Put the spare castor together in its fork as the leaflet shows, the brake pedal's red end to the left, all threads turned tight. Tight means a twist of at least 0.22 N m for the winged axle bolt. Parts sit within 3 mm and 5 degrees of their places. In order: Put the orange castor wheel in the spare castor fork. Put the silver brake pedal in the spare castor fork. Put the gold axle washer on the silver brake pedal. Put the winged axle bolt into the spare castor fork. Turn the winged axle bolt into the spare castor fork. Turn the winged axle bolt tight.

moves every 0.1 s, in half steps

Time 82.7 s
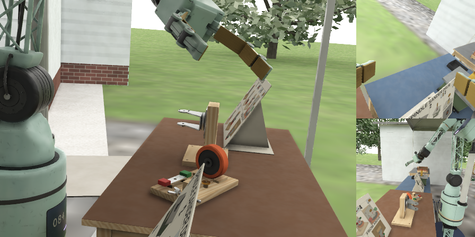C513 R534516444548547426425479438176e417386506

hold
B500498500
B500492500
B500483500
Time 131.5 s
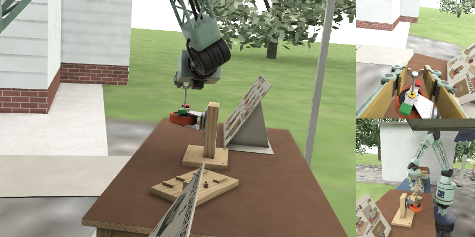C513 R512547600485535592599502515040e469425471

R500512504
R500512500
R498512499
R498512499
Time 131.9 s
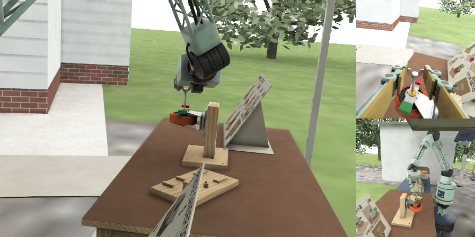C513 R512550600485535592599502515040e471427473

R500510500
R500506500
hold
hold
R500508500
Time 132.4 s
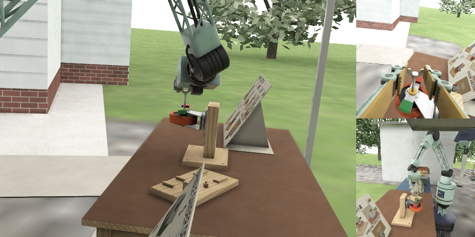C513 R512551600485535592599502515040e471428473

R500518500
R500528500
R500534500
R500536500
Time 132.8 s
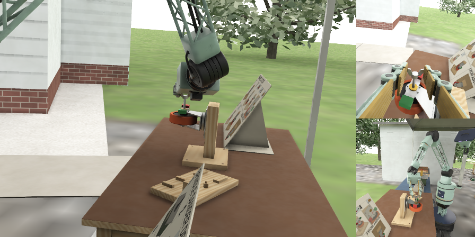C513 R512557600485535592599502515040e474431475

R500532500
R500524500
R500516500
R500510500
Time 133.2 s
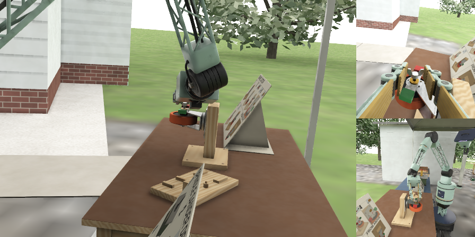C513 R512562600485535593599502515040e476434478

R500508500
R500506500
hold
hold
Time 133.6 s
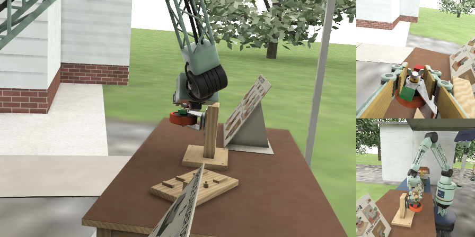C513 R512563600485535593599502515040e477435478

R500502500
R500500500500500500510
R500500500500500500508
hold
hold
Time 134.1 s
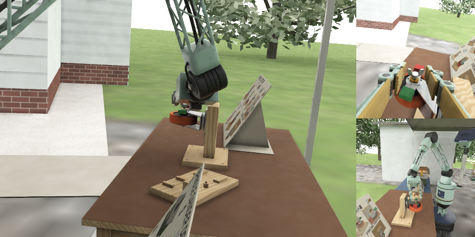C513 R512563600485535593599502515048e477435478

hold
R500500500498500499500
R500498500494500499500
R501496498487500498500
R502494496482500496500
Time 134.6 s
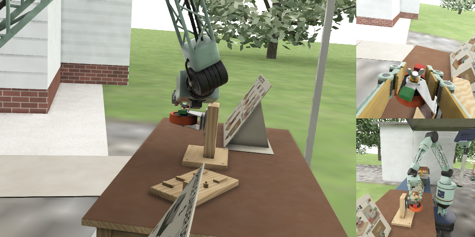C513 R513563600485539591599502515048e475433477

R500492496476500495500
R500492496469500494500
R503490495468500493500
R505490494468500493500
